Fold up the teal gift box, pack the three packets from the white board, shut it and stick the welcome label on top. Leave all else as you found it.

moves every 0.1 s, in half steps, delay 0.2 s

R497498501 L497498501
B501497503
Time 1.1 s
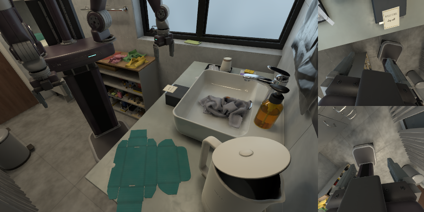C540 R375603386500600500417500444094e362478401 L499594466499600500417499444094e459481476

B502490510
B505480520
B508470530
B511461539
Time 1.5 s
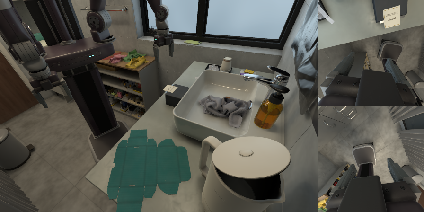C540 R376603385500600500418500443094e362478400 L498595468499600500418499443094e458481476

B514453547
B516446554
B518440561
B520436565
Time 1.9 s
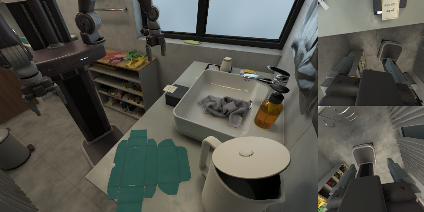C540 R374603371500600500427500432094e359478383 L484594469499600500427499432094e443481472

B521433568
B522431569
B521432569
B521434566
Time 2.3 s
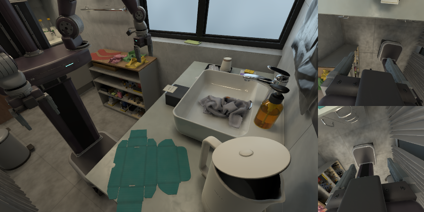C540 R376603354500600500439500420094e359478367 L468594470499600500439499421094e429481467

B519437564
B518442559
B515449552
B513456544
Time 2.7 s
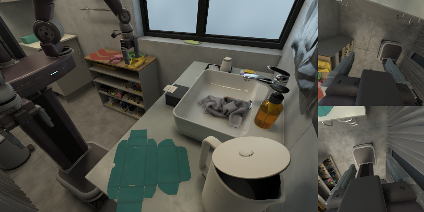C540 R382603335500600500456500410094e362478344 L449594466499600500455499410094e412481456

B510464536
B507474526
B504484516
hold
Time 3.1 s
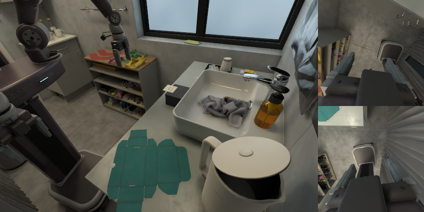C540 R387603324500600500467500406094e367478330 L439594462499600500467500406094e401481447

hold
hold
hold
hold
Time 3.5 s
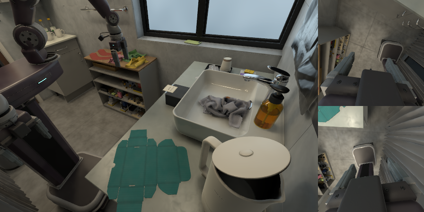C540 R388603323500600500469500405094e368478327 L437594462499600499468499405094e399481445

hold
hold
hold
hold
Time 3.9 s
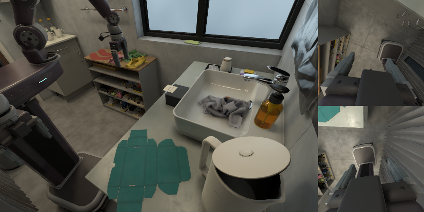C540 R388603323500600500468500405094e368478327 L437594462499600500468499405094e399481445

R498504499 L498502499
R498516499e500518500 L498514499e500518500
R498532499e497534501 L498532499e498534499
R496546498e500546500 L496546498e500548500
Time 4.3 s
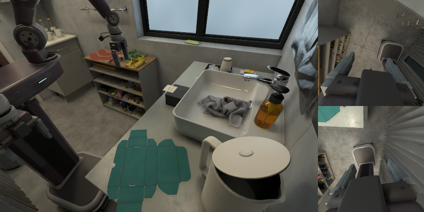C540 R388604323500600500468500405094e369479326 L437595462499600500468499405094e400481445

R498554499e508552497 L498554499e505550502
R498552499e507552499 L498552499e505548502
R497546501e502546501 L498544499e502544501
R496540498e498542499 L498538499e498542499
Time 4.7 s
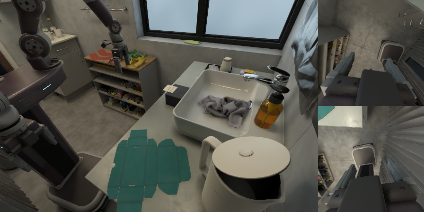C540 R388614323500600500468500405094e369488326 L437606462499600499468499405094e400490445

R496540498e498542499 L496538500e498542499
R498538499e497540501 L496536498e496542498
R498528499e489532504 L498528499e493536497
hold
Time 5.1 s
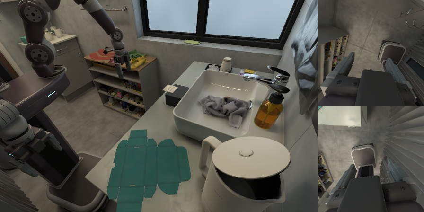C540 R388624323500600500468500405094e370499326 L437615462499600500468499405094e400501445

hold
hold
R498502499
hold
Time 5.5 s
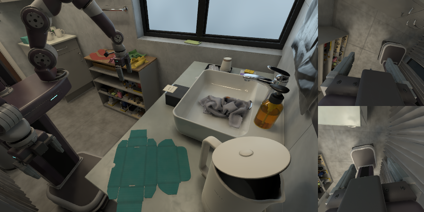C540 R388625323500600500468500405094e368501327 L437617462499600500468499405094e399504445

R507500499 L500500491
R547504492503492497500 L503506449501496498500
R592508486505484493480 L507512400502490496488
R615510481508480492500 L512514374502488495500
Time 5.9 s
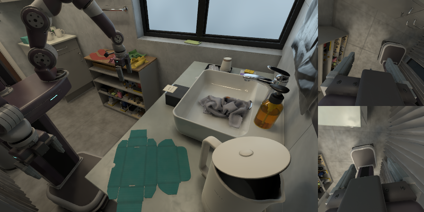C540 R392626322501600501470501405094e370502326 L437618458499600500469500405094e400504443

R621510479508480491472 L511514370501488494488
R621508479508480491500 L510516369500488496500
R619508482508480491480 L509516371500488496487
R621508483507480490500 L509516371500488496500
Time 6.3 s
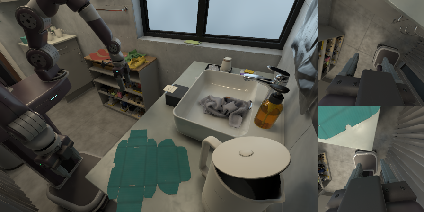C540 R413628319504600506482506402054e377508323 L440621436502600502477503403070e402503432

R619508482507480490480 L510516369498488495488
R606508483506482492500 L510516369498488495500
R585506485506486492486 L509514371500488496488
R550502491 L508514372500488496500
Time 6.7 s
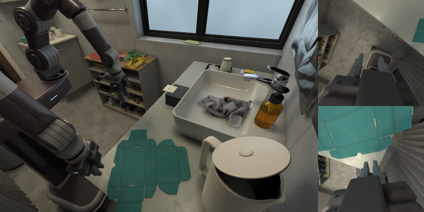C540 R438630316508599512497512401014e388518320 L442624409505600504486505401045e404506417

L509516371498488495488
L509516371498488495500
L510516373500490496488
L509514386500490496500
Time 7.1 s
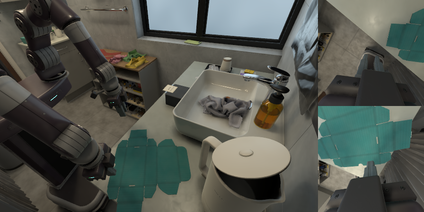C540 R447631314510598514502514401000e392525318 L445628383508600506494506400021e405512401

L506512407500492496492
R499498502 L502504446
L500500480
hold
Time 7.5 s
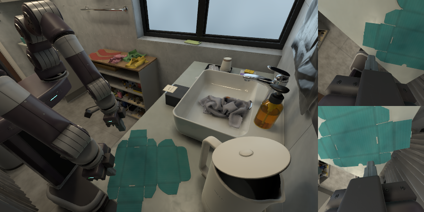C540 R447631314510598514502514401000e392525318 L447631361510599508501508400000e405521385

hold
hold
hold
hold
hold
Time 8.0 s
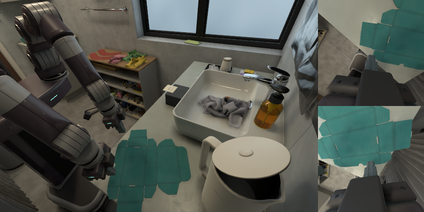C540 R447631314510598514502514401000e392525318 L447631361510599507501507400000e405521385

L497496503
hold
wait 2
R503522503 L501528512
R505546504 L503556519
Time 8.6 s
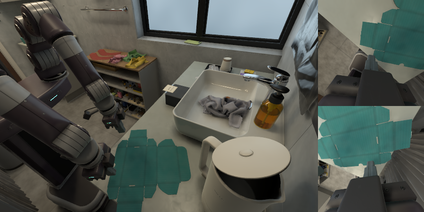C540 R447631314510598514502514401000e392525318 L446631361510599507501507400000e405521386

R505554504 L502564516
R501544503 L499550506498500499500
R497530501 L498530499
R496518500 L496516498
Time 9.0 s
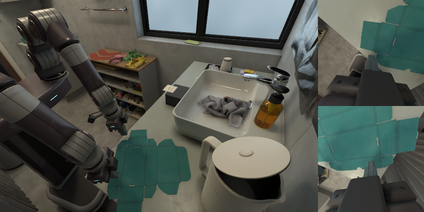C540 R448640315510598514502514401000e396533318 L447641363510599507501507400000e409528384

R497512501 L498510499
R499510502 L497512501
hold
L497514501
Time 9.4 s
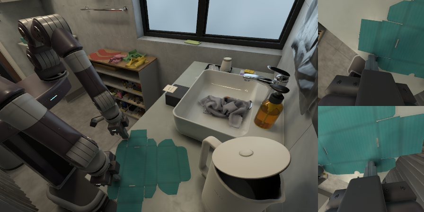C540 R448643315511598514502514401000e396534318 L447644363511599507501507400000e409529384

hold
hold
R499510502 L500510500
R499512502 L501508498502502501500
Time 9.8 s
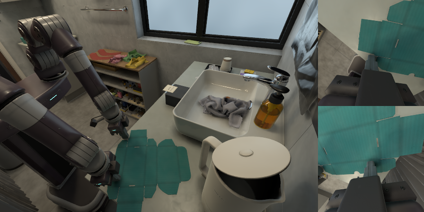C540 R448643315511598514502514401000e397535318 L447644363511599506501506400000e410530384

L502508490
L501506478
L501502478
L500498485
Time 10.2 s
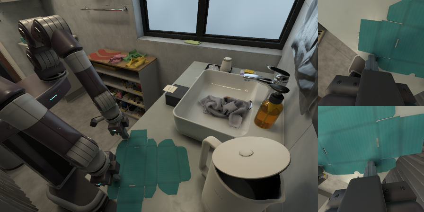C540 R448643315510599513502513401000e397535317 L447644362510599508500508400000e409531383

L500490491
L500480489
L500474485
L501472478496500500500
